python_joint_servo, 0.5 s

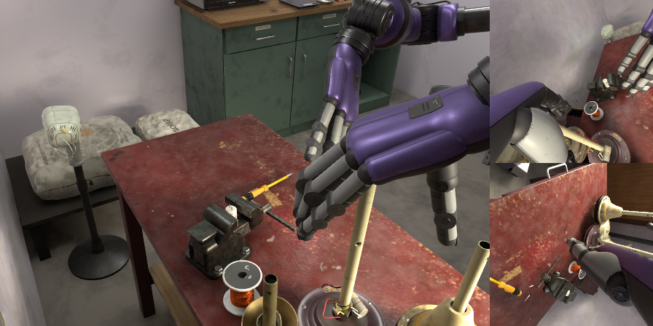R joints 78 19 -69 96 67 -62 -77, 840 93 221, 79 21 -58, -50 77 -40, 49, tips 105 177 133, 45 243 180, 8 261 186, -30 248 176, -67 208 158. L joints 59 65 -28 130 66 -99 47, 645 458 310, 0 0 -100, -100 0 0, 168, tips 26 19 216, 37 -183 218, 7 -183 219, -22 -184 213, -49 -181 180. Torso joints 401. Camera 719 992 746, 20 -81 -55, -97 -25 1
right.servo_j([1.367, 0.328, -1.204, 1.684, 1.172, -1.084, -1.338])
right.gripper.move(0.049)
right.move_thumb(0.105, 0.177, 0.133)
right.move_index(0.045, 0.243, 0.180)
right.move_middle(0.008, 0.261, 0.186)
right.move_ring(-0.030, 0.248, 0.176)
right.move_little(-0.067, 0.208, 0.158)
left.servo_j([1.025, 1.131, -0.487, 2.262, 1.143, -1.720, 0.828])
left.gripper.move(0.168)
left.move_thumb(0.026, 0.019, 0.216)
left.move_index(0.037, -0.183, 0.218)
left.move_middle(0.007, -0.183, 0.219)
left.move_ring(-0.022, -0.184, 0.213)
left.move_little(-0.049, -0.181, 0.180)
torso.move(0.401)

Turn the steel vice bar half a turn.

right.servo_j([1.368, 0.328, -1.206, 1.684, 1.169, -1.084, -1.337])
right.gripper.move(0.000)
right.move_thumb(0.058, 0.138, 0.165)
right.move_index(0.052, 0.201, 0.209)
right.move_middle(0.010, 0.068, 0.120)
right.move_ring(-0.017, 0.064, 0.112)
right.move_little(-0.039, 0.062, 0.119)
left.servo_j([1.026, 1.129, -0.488, 2.261, 1.142, -1.721, 0.828])
